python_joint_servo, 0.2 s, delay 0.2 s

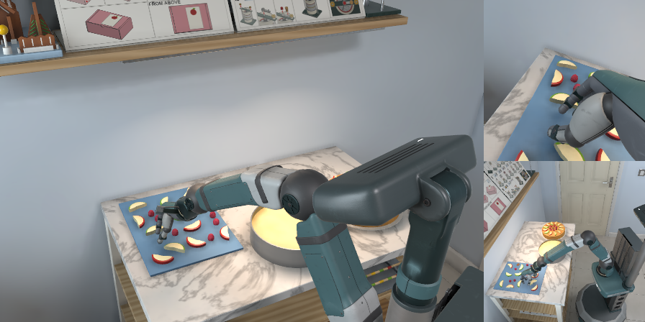R joints 2 24 100 13 36, 698 9 41, 21 35 -91, 86 -50 1, 13, tips 15 27 124, 16 67 125, 6 43 74. Torso joints 470. Base. Camera -200 635 894, 59 -63 -50, -72 -69 1
arm.servo_j([0.037, 0.417, 1.738, 0.223, 0.631])
arm.gripper.move(0.013)
arm.move_thumb(0.015, 0.027, 0.124)
arm.move_index(0.016, 0.067, 0.125)
arm.move_middle(0.006, 0.043, 0.074)
torso.move(0.470)
base.move(0.000, 0.000, 0.000)

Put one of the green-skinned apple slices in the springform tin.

arm.servo_j([0.085, 0.264, 1.892, 0.222, 0.628])
arm.gripper.move(0.021)
arm.move_thumb(0.015, 0.022, 0.124)
arm.move_index(0.016, 0.073, 0.125)
arm.move_middle(0.006, 0.044, 0.074)
